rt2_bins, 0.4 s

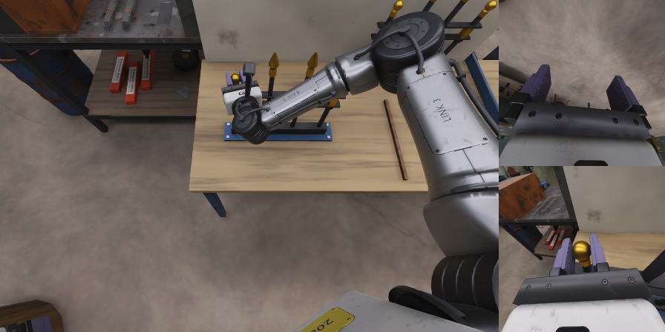R 628 -225 296, 96 -25 -14, -26 -97 0, 27. L 303 461 237, 0 0 -100, 0 -100 0, 94. Base. Head -30 69. Camera 208 -28 811, 32 -18 -93, -50 -87 0

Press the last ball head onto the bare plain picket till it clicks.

0 128 128 128 128 128 128 254 128 128 128 128 128 128 0 128 128 128 128 128
